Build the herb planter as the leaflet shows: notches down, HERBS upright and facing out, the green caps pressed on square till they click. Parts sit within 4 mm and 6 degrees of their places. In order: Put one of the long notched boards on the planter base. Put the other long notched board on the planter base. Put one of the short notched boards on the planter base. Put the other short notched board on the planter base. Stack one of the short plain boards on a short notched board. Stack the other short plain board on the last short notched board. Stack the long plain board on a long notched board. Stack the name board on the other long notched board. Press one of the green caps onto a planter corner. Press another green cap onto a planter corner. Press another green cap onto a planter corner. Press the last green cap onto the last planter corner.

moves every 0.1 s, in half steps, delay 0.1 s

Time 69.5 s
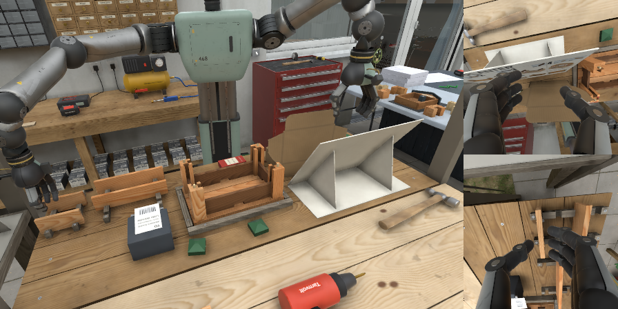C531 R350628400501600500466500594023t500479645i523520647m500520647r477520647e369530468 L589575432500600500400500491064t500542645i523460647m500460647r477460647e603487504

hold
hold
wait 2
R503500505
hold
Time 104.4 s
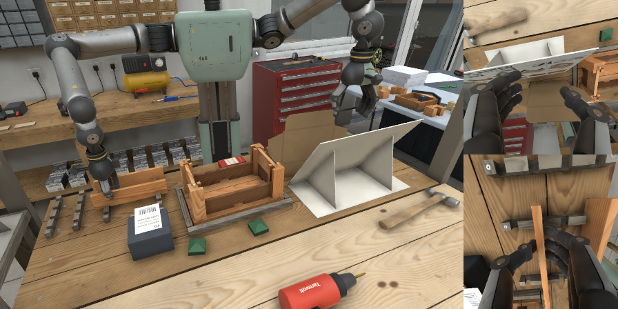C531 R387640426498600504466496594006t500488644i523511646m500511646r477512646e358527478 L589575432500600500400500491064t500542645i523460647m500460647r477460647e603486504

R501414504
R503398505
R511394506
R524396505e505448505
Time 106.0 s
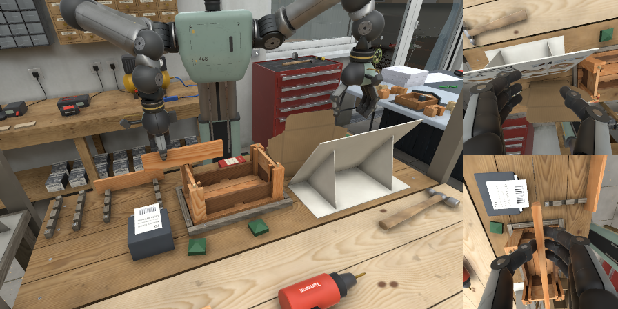C531 R450599417498600505466494594006t500488644i523511646m500511646r477512646e399503456 L589575432500600500400500491064t500542645i523460647m500460647r477460647e603487504

R616500480
R617500482e616506480
R603502485e606504490
R583506487
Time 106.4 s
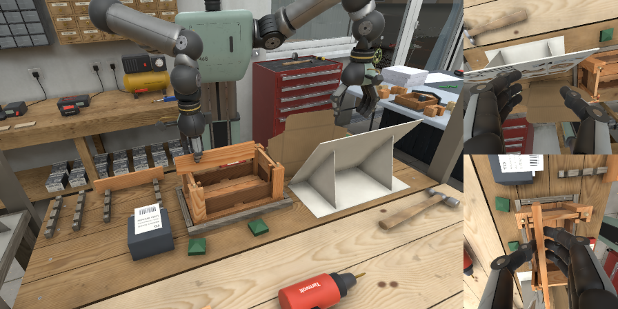C531 R475599412499600505466495594006t500488644i523511646m500511646r477512646e422504452 L589575432500600500400500491064t500542645i523460647m500460647r477460647e603486504

R553516491
R524524497
R504524499
R496514501
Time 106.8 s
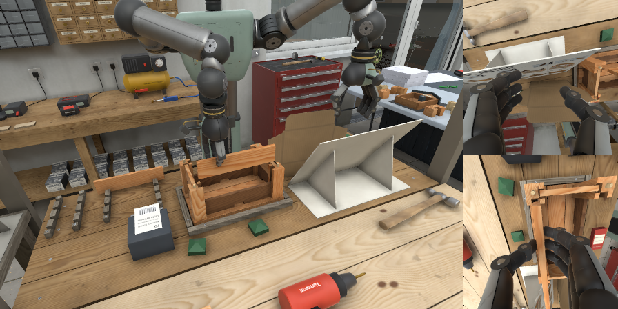C531 R486603410499600505466495594006t500488644i523511646m500511646r477512646e431508451 L589575432500600500400500491064t500542645i523460647m500460647r477460647e603487504

R496504503500500498500
hold
hold
hold
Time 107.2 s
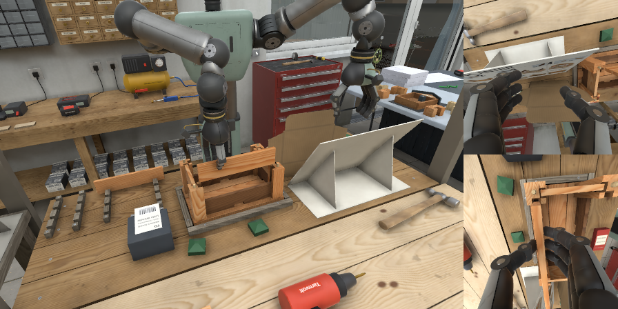C531 R486604410499600505466495594006t500488644i523511646m500511646r477512646e430508451 L589575432500600500400500491064t500542645i523460647m500460647r477460647e603487504

hold
hold
R494500501
R492500502
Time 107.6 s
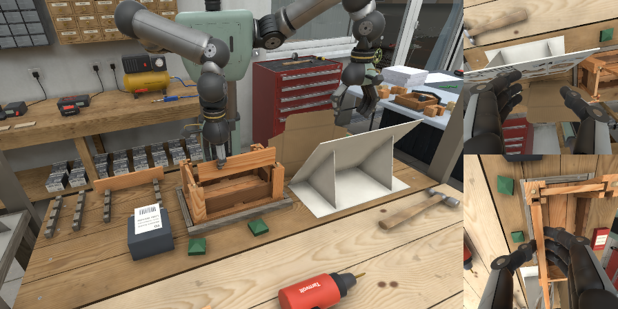C531 R485604410499600505466495594006t500488644i523511646m500511646r477512646e430508451 L589575432500600500400500491064t500542645i523460647m500460647r477460647e603487504

R495500503
hold
hold
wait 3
R496504503
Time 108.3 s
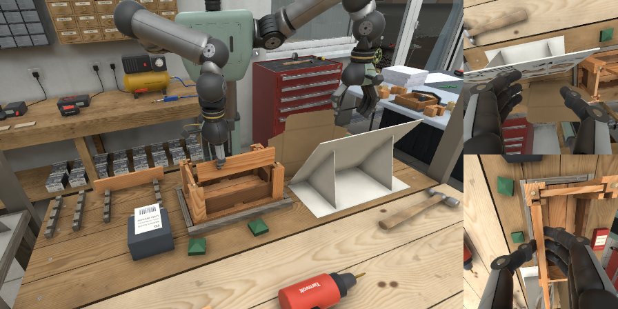C531 R485604410499600505466495594006t500488644i523511646m500511646r477512646e430508451 L589575432500600500400500491064t500542645i523460647m500460647r477460647e603487504

R496508501502500500500
R496512501
R498512502
R498512502
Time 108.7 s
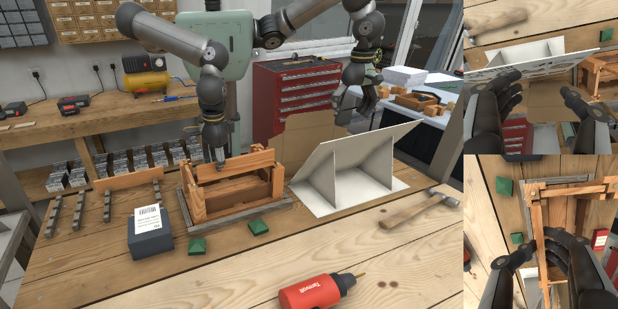C531 R485606410499600506466494594006t500488644i523511646m500511646r477512646e431510451 L589575432500600500400500491064t500542645i523460647m500460647r477460647e603487504

R496512503
R496512503
R496510503
R498510502t500523488m500485494
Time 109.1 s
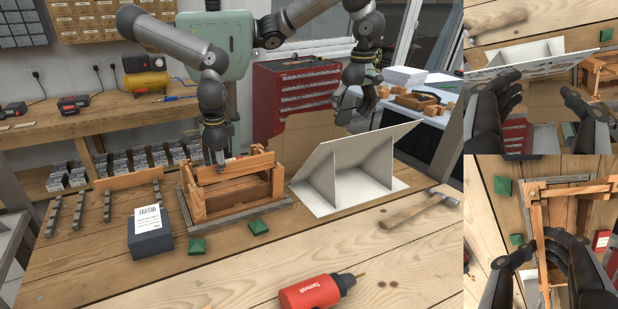C531 R485609410499600506466494594006t500488644i523511646m500511646r477512646e431511451 L589575432500600500400500491064t500542645i523460647m500460647r477460647e603487504

R498512502
R496512503
R496510503
R496506503
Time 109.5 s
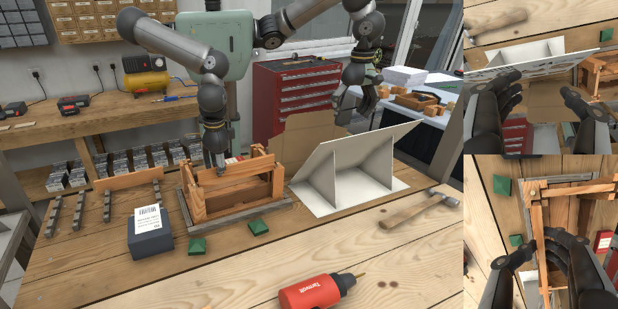C531 R485611410499600506466494594006t500488644i523511646m500511647r477512646e431513450 L589575432500600500400500491064t500542645i523460647m500460647r477460647e603487504

hold
hold
R496510503
R496522503
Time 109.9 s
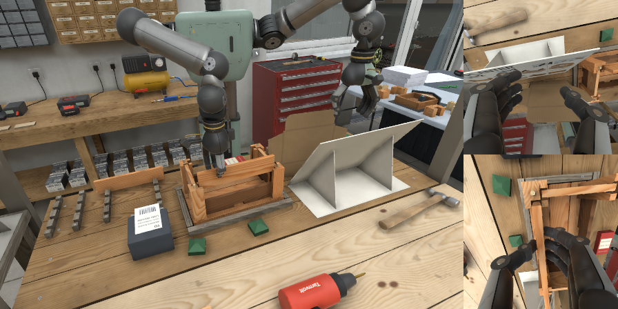C531 R485612410499600506466494594006t500488644i523511646m500511647r477512646e431513450 L589575432500600500400500491064t500542645i523460647m500460647r477460647e603487504

R498536500
R498546500
R498544502
R496530503
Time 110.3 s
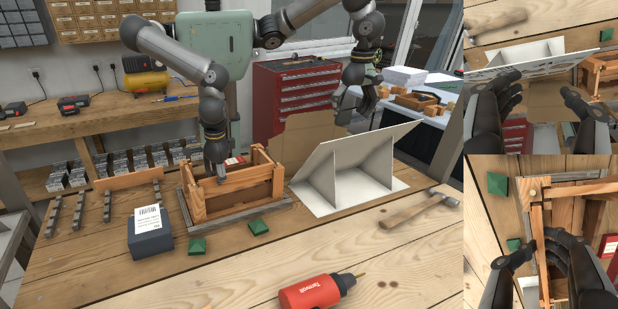C531 R485621410499600506466494594006t500488644i523511646m500511647r477512646e432519449 L589575432500600500400500491064t500542645i523460647m500460647r477460647e603487504

R496518503
R498510502
hold
hold
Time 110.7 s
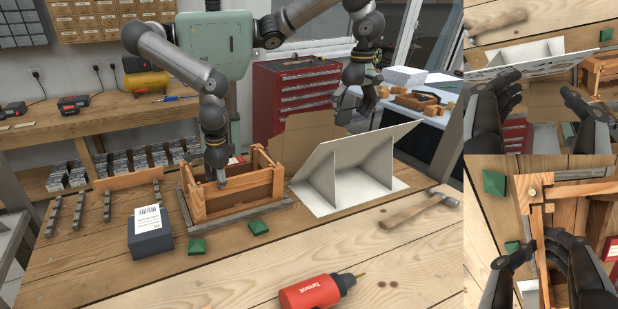C531 R485623410499600506466494594006t500488644i523511646m500511647r477512646e433520449 L589575432500600500400500491064t500542645i523460647m500460647r477460647e603487504

hold
Rt500512495i500493497m500492497r500493497
R496498503t500499500i500499500m500499500r500499500
Ri500501500m500501500r500501500
hold
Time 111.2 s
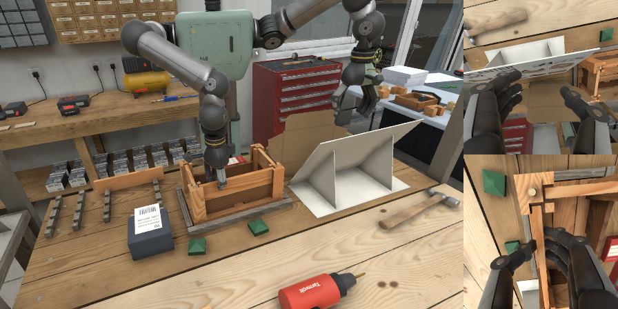C531 R485623410499600506466494594009t500486645i523512647m500512647r477513647e432520449 L589575432500600500400500491064t500542645i523460647m500460647r477460647e603487504

Rt500500499i500501500m500501500r500501500
R498498502500502500500i500501500m500501500r500501500
R496490503t500496500i500505500m500505500r500505500
R496474503t500493500i500506500m500506500r500506500
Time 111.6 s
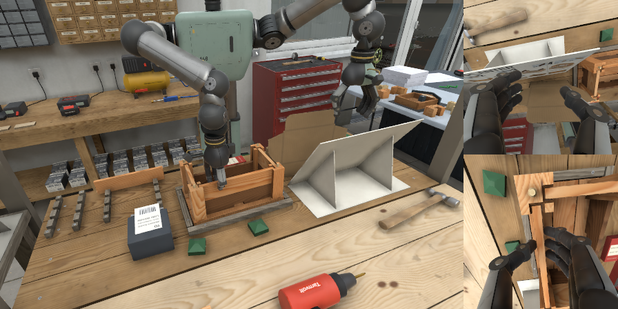C531 R485622410499600506467494594012t500485644i523514647m500514647r477515647e432520449 L589575432500600500400500491064t500542645i523460647m500460647r477460647e603487504

R495450505
R485434507t500496501
R449446519r500501500
R409468533
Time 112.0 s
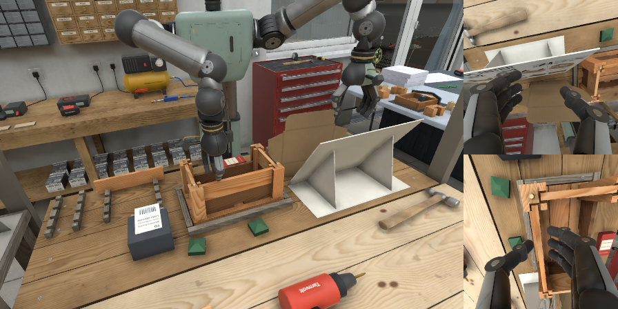C531 R480610411499600506467494594023t500479645i523519647m500519647r477519647e425512450 L589575432500600500400500491064t500542645i523460647m500460647r477460647e603487504

R386486540498500498500e382474514
R380498541e382480522
R380504543e390488529
R382504543500498500500
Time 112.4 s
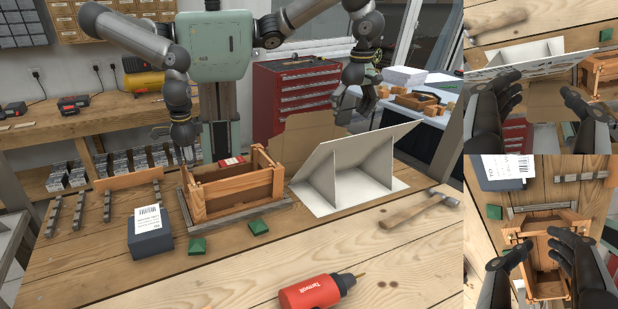C531 R455608420500600504467496594023t500479645i523519647m500519647r477519647e398507455 L589575432500600500400500491064t500542645i523460647m500460647r477460647e603486504

R385510544498498500500
R383516545
R382524543
R384528540498500500500
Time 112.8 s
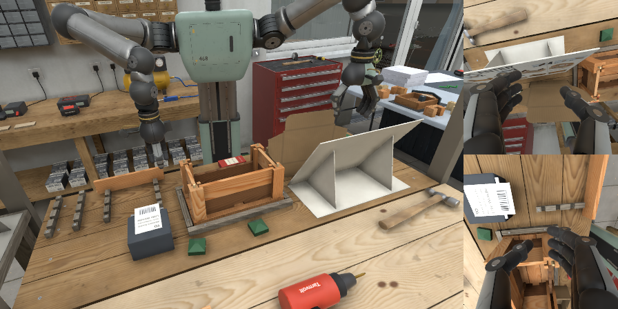C531 R430611429500600503466497594023t500479645i523519647m500519647r477519647e375509466 L589575432500600500400500491064t500542645i523460647m500460647r477460647e604487504

R386532540e421516561
R386534542
R388534542498500500500
R390536541e428546578
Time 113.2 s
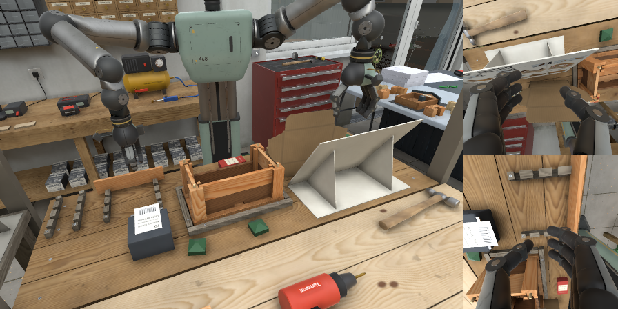C531 R405618437500600501466499594023t500479645i523519647m500519647r477519647e357515482 L589575432500600500400500491064t500542645i523460647m500460647r477460647e603487504

R388536542
R392534541498500500500
R407528536e457540576
R426524530
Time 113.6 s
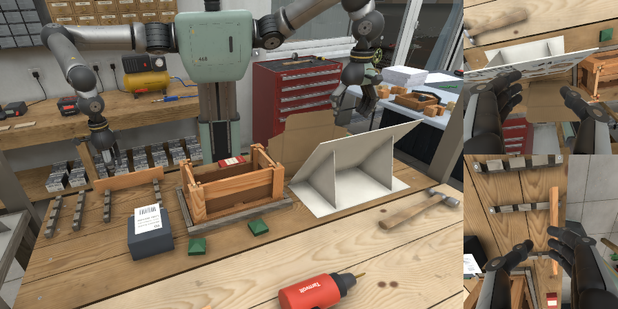C531 R383625445501600500466500594023t500479645i523519647m500519647r477519647e344525500 L589575432500600500400500491064t500542645i523460647m500460647r477460647e603487504

R445518522
R466512513
R481508508
R491504504
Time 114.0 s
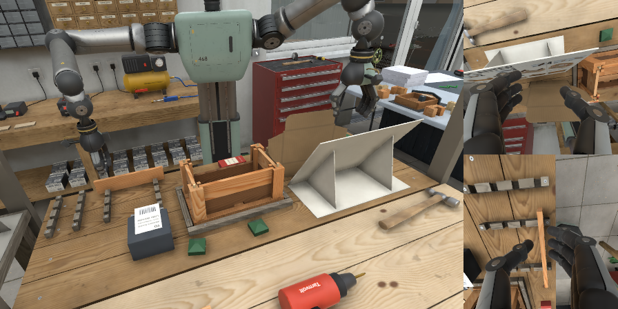C531 R374628448501600500466500594023t500479645i523519647m500519647r477519647e341528507 L589575432500600500400500491064t500542645i523460647m500460647r477460647e603487504

hold
hold
hold
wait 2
R505500503
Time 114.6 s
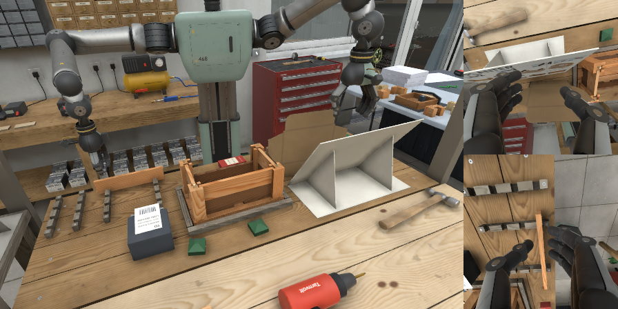C531 R373628448500600500466500594023t500479645i523519647m500519647r477519647e341528507 L589575432500600500400500491064t500542645i523460647m500460647r477460647e603487504

hold
R504500501
hold
hold
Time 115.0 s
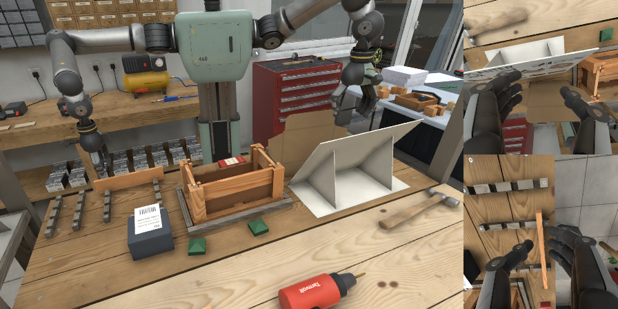C531 R374628448500600500466500594023t500479645i523519647m500519647r477519647e341528507 L589575432500600500400500491064t500542645i523460647m500460647r477460647e603487504

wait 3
R505508505
R511518506498500500500
R518532508
R523542512498500500500
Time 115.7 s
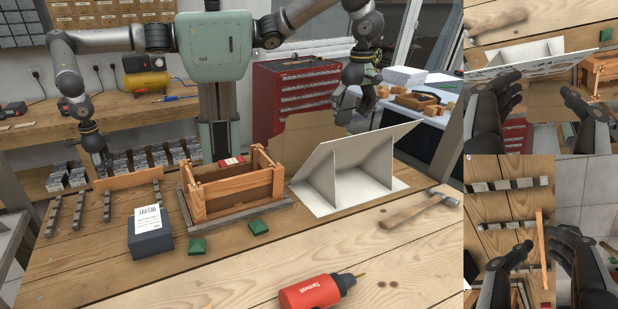C531 R376630448500600500466500594023t500479645i523519647m500519647r477519647e342528506 L589575432500600500400500491064t500542645i523460647m500460647r477460647e603487504

R519546510e505516485 Le497498496
R509544506e508520488
R503538504
R500526502t500503500i500498500m500498500r500498500
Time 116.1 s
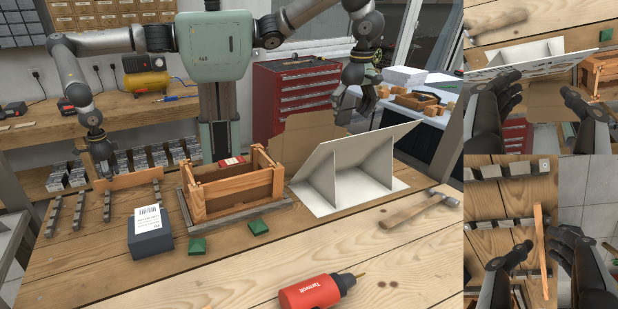C531 R379640450500600500466500594023t500479645i523519647m500519647r477519647e343532503 L589575432500600500400500491064t500542645i523460647m500460647r477460647e603487504

R500516502t500504499i500498499m500497499
R500508502t500507498i500496499m500495499r500497499
R500504502t500502500i500499500m500498500r500499500
Rt500499500m500501500r500499500
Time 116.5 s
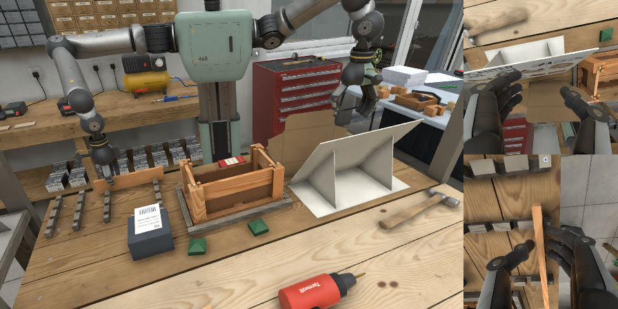C531 R379643450500600499467501594015t500483644i523517646m500516646r477517646e343532502 L589575432500600500400500491064t500542645i523460647m500460647r477460647e603487504

Rm500501500
Rt500501500i500499500m500498500r500499500
Rt500504500i500495500m500495500r500495500
Rm500495500
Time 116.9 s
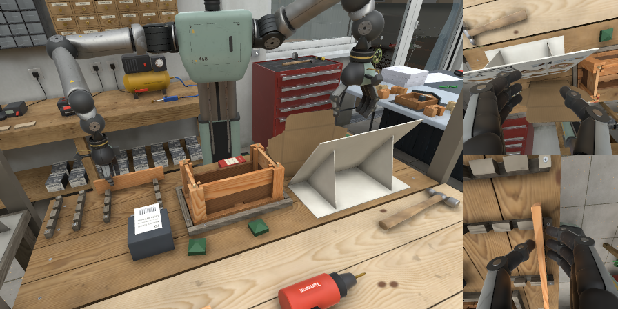C531 R379643450500600499467501594014t500483645i523516647m500515647r477516647e343532502 L589575432500600500400500491064t500542645i523460647m500460647r477460647e603487504

Rt500504500i500495500m500495500r500495500
Rt500502500i500495500m500495500r500499500
Rt500499500i500495500m500499500
Rt500501500i500499500m500499500r500499500
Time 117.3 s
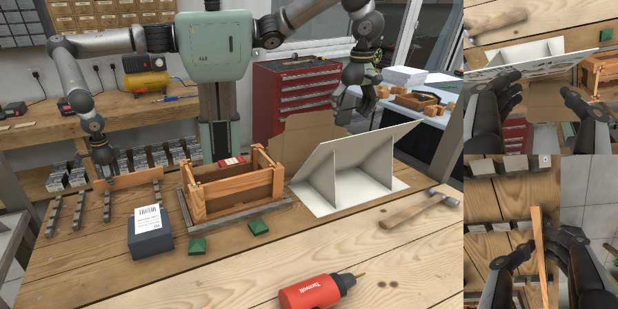C531 R379643450500600499466501594009t500484645i523511647m500511647r477514647e343532502 L589575432500600500400500491064t500542645i523460647m500460647r477460647e603487504

Rt500511496i500496498m500494498r500494498
Rt500521490i500491495m500490495r500489495
Rt500527486i500487494m500486494r500486494
Rt500525486r500486494
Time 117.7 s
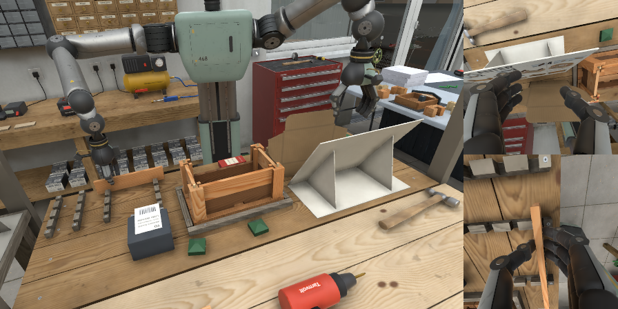C531 R379643450500600499467501594006t500486644i523510646m500510647r477512646e343532502 L589575432500600500400500491064t500542645i523460647m500460647r477460647e603487504

Rm500486494
Rt500524487r500486494
Ri500487494
hold
R502498502500500502500
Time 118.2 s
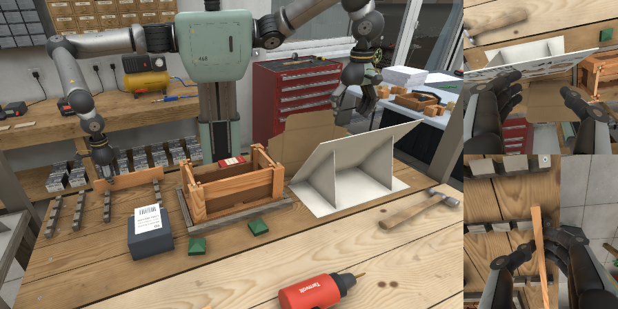C531 R379643450500600499466501594006t500487644i523510646m500510647r477512646e343532502 L589575432500600500400500491064t500542645i523460647m500460647r477460647e603487504

R502492502505500503500
R502480500509500502500
R500460500509502502500
R502438502
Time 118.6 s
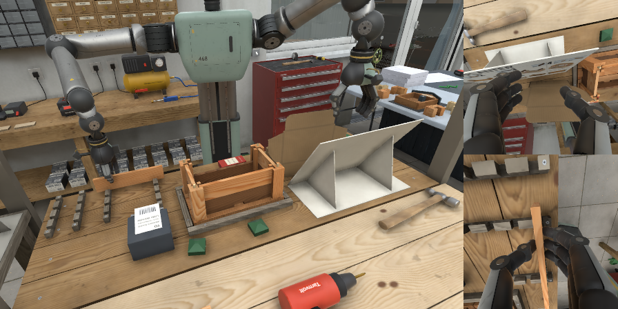C531 R379638450498600504467495594006t500487644i523510646m500510647r477512646e344531500 L589575432500600500400500491064t500542645i523460647m500460647r477460647e603487504

R504414501
R505402497
R519404476
R535416450e529448445
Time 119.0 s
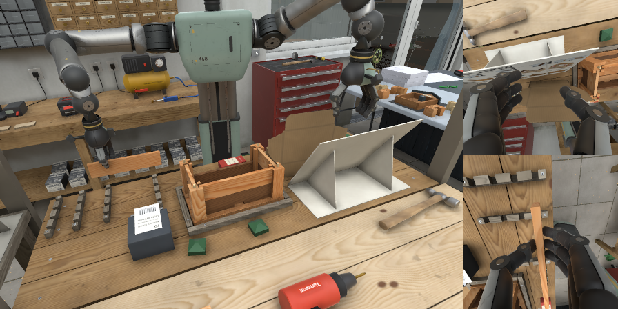C531 R380619447498600504467496594006t500487644i523510646m500510647r477512646e343527502 L589575432500600500400500491064t500542645i523460647m500460647r477460647e603487504

R543426432e544432426
R549430429e552428426
R564438442e555436431
R579446457e560438436
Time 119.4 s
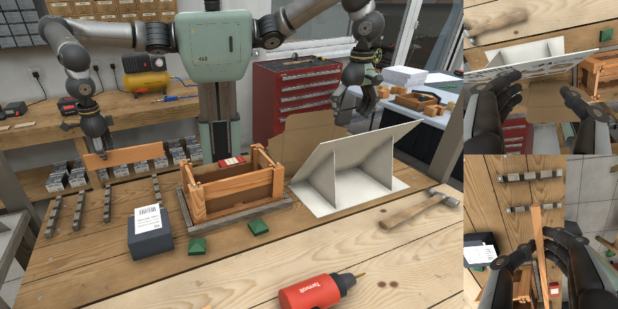C531 R391604433497600505467495594006t500487644i523510646m500510647r477512646e353513487 L589575432500600500400500491064t500542645i523460647m500460647r477460647e603487504

R597466486e558448445
R611484512e553464452
R617496525502498498500
R618502527
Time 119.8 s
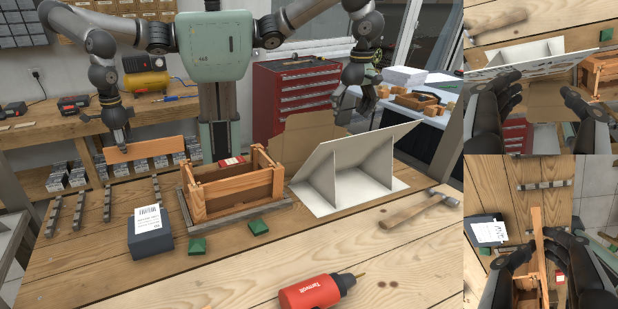C531 R415599433498600505467495594006t500487644i523510646m500510647r477512646e365504477 L589575432500600500400500491064t500542645i523460647m500460647r477460647e603487504

R616504527
R618502527
R618500529499500496500e574484454
R619500531
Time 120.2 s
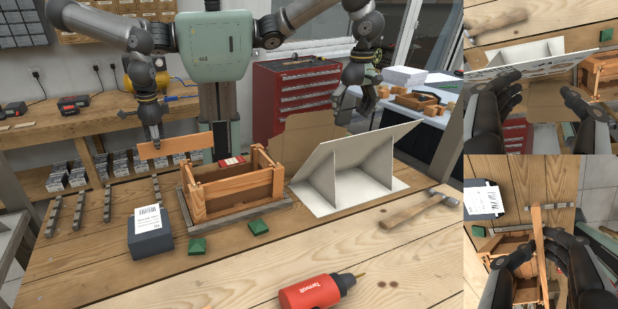C531 R440599438498600505466495594006t500487644i523510646m500510647r477512646e379502466 L589575432500600500400500491064t500542645i523460647m500460647r477460647e603487504

R616500529
R614502527
R603504524
R584506521
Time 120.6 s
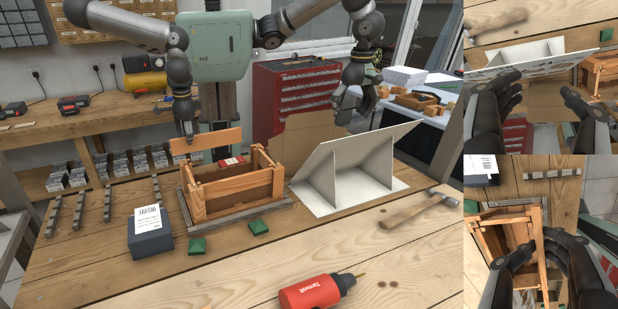C531 R465599444499600505466495594006t500487644i523510646m500510647r477512646e398502457 L589575432500600500400500491064t500542645i523460647m500460647r477460647e603487504

R552516514
R524524507
R505522505
R498512502
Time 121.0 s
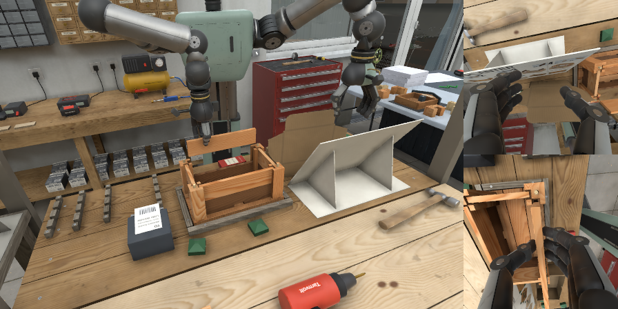C531 R473603446499600505466495594006t500487644i523510646m500510647r477512646e405504454 L589575432500600500400500491064t500542645i523460647m500460647r477460647e603487504

R496506501500500498500
hold
R498500502500500498500
hold
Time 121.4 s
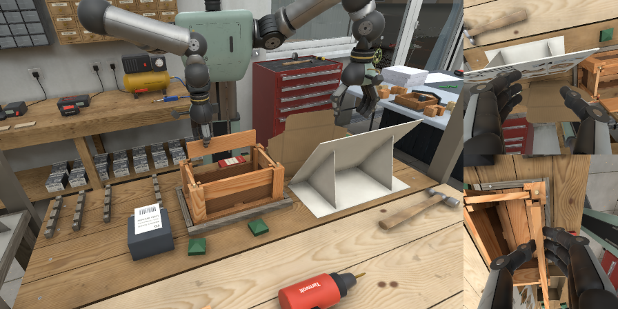C531 R473604445500600505466496594006t500487644i523510646m500510647r477512646e405505454 L589575432500600500400500491064t500542645i523460647m500460647r477460647e603487504

hold
hold
R496502503
R495502503
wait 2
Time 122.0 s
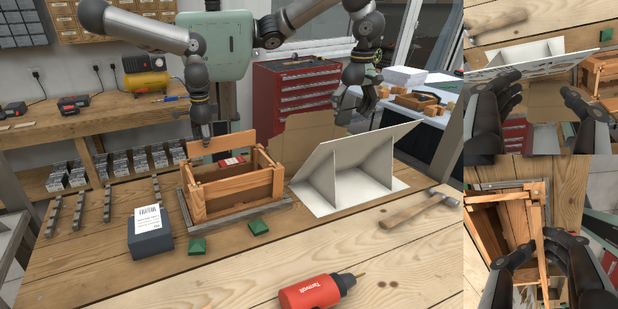C531 R472604446500600505466496594006t500487644i523510646m500510647r477512646e404505454 L589575432500600500400500491064t500542645i523460647m500460647r477460647e603487504

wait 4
R496502503
R496508501498500498500
R496512501495502497500
R496512501e500496502
R496512503e502500500
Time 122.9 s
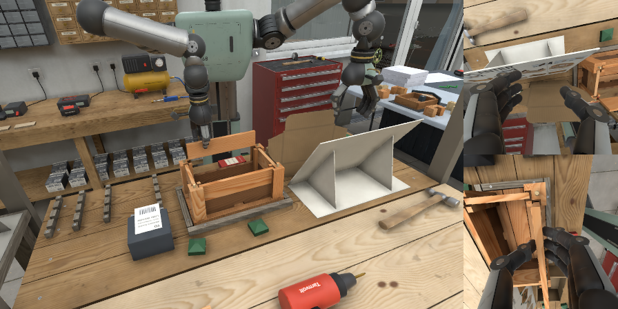C531 R472606445501600503467498594006t500487644i523510646m500510647r477512646e404505454 L589575432500600500400500491064t500542645i523460647m500460647r477460647e603487504

R498512502
R498512502
R498512502
R498512502t500523488m500485493r500485494
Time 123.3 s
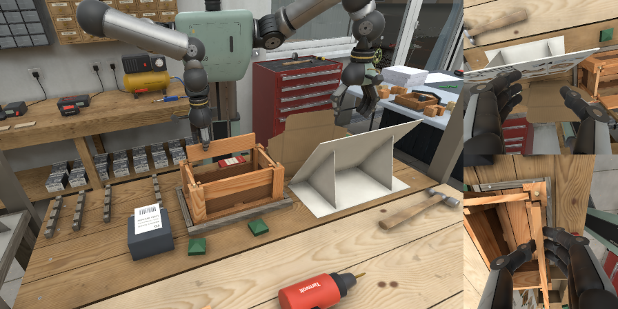C531 R472608445501600503467498594006t500487644i523510646m500510647r477512646e404507454 L589575432500600500400500491064t500542645i523460647m500460647r477460647e603487504

R498512502
R498512502
R498512502
hold
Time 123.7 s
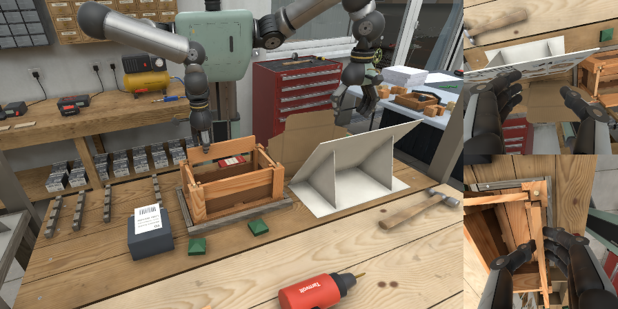C531 R472611445501600503467498594006t500487644i523510646m500510647r477512647e404509453 L589575432500600500400500491064t500542645i523460647m500460647r477460647e603487504

hold
hold
R496510503
R496522501
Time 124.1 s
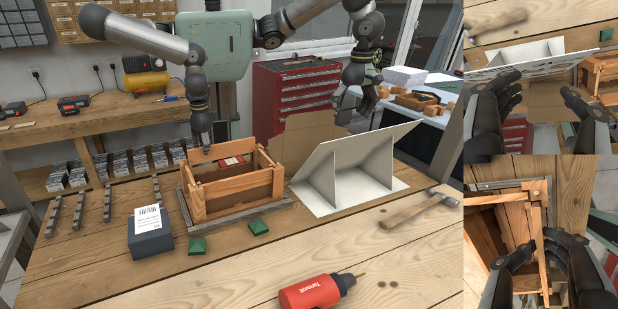C531 R472612445501600503467498594006t500487644i523510646m500510647r477512647e404509453 L589575432500600500400500491064t500542645i523460647m500460647r477460647e603487504

R498538500
R498548500500500500500
R498542502
R498532502
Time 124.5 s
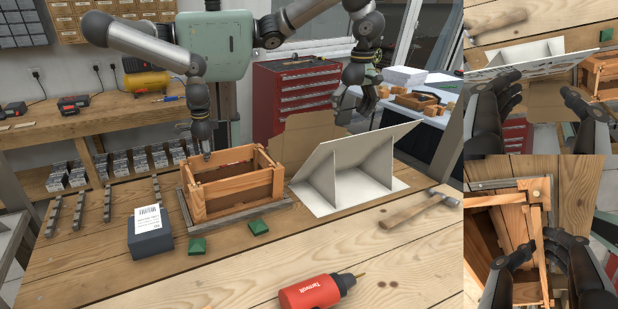C531 R472621445501600503467498594006t500487644i523510646m500510647r477512647e406515451 L589575432500600500400500491064t500542645i523460647m500460647r477460647e603487504

R498518502
R498510502
hold
R498504502
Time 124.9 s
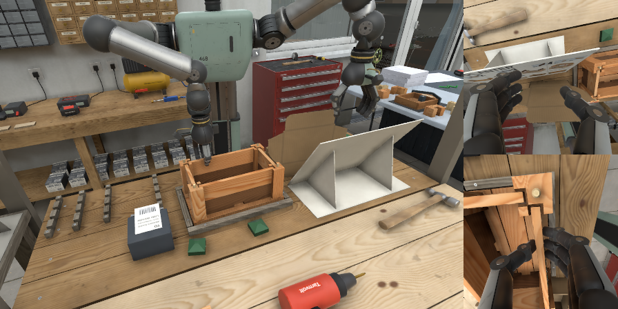C531 R472623445501600503467498594006t500487644i523510646m500510646r477512647e406516451 L589575432500600500400500491064t500542645i523460647m500460647r477460647e603487504

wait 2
E508500
E532500
E565500
E596500
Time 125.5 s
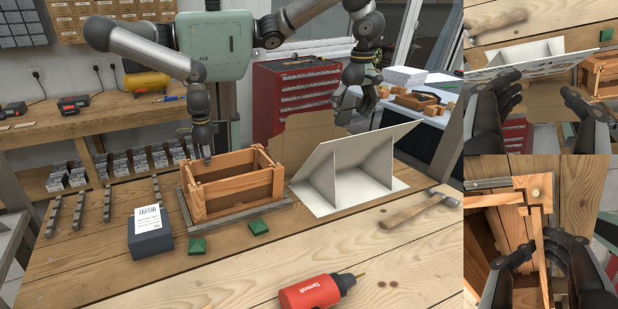C531 R472623445501600503467498594006t500487644i523510646m500510646r477512647e406516451 L589575432500600500400500491064t500542645i523460647m500460647r477460647e603487504

E613500
E612500
E591500
E558500
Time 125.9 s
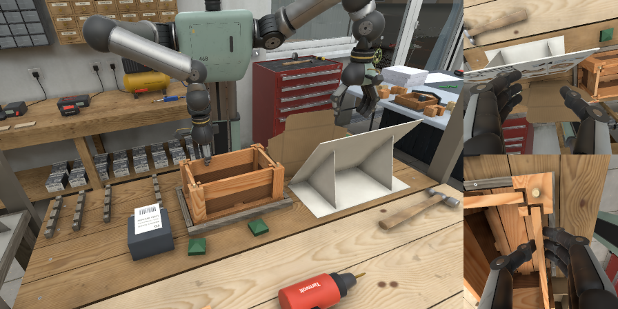C531 R472623445501600503467498594006t500487644i523510646m500510646r477512647e406516451 L589575432500600500400500491064t500542645i523460647m500460647r477460647e603487504

hold
hold
hold
hold
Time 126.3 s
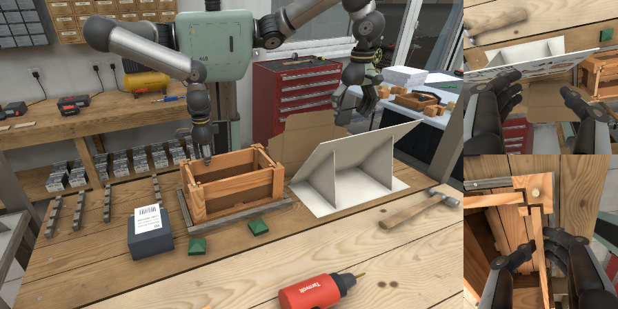C531 R472623445501600503467498594006t500487644i523510646m500510646r477512647e406516451 L589575432500600500400500491064t500542645i523460647m500460647r477460647e603487504

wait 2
Rt500517492i500491496m500489495r500488495
R499502502t500506498i500497499m500496499r500496499
Rt500499500i500501500m500501500r500501500
hold
Ri500501500m500501500r500501500
R497500501i500499500m500499500r500499500
R496492503t500499500i500501500m500501500r500501500
R498482504t500495500i500506500m500506500r500505500
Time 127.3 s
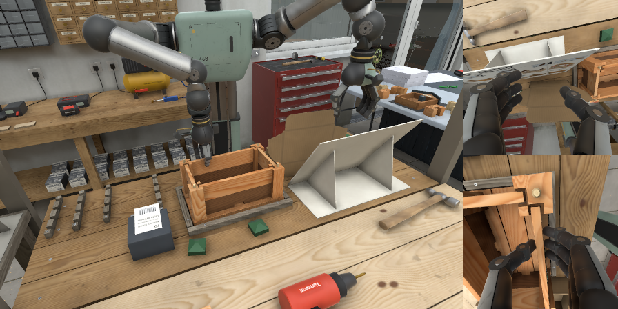C531 R472623445501600503467498594010t500484645i523512647m500512647r477514647e406516451 L589575432500600500400500491064t500542645i523460647m500460647r477460647e603487504

R499468502t500490500i500512500m500512499r500510499
R498460504t500487500i500513500m500513500r500511500e501468507
R498464504t500487500i500513500m500513500r500512500
R498474504t500487500i500512500m500512500r500511500
